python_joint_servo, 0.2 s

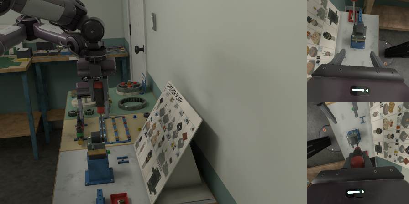R joints 139 -3 -124 84 -57 52 -88, 485 41 296, 1 1 -100, 100 -8 1, 29. L joints 119 66 -121 115 -50 28 61, 455 166 188, 4 -57 -82, -100 -7 0, 78. Torso joints 729. Base. Camera 548 -1034 646, 9 94 -33, 99 -11 -3
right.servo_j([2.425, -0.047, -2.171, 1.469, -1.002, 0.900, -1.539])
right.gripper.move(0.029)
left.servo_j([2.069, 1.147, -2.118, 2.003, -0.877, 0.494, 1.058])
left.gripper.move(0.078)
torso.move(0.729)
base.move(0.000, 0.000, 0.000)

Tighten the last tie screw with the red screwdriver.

right.servo_j([2.352, -0.025, -2.085, 1.437, -1.148, 0.831, -1.107])
right.gripper.move(0.000)
left.servo_j([2.070, 1.146, -2.118, 2.002, -0.877, 0.495, 1.058])
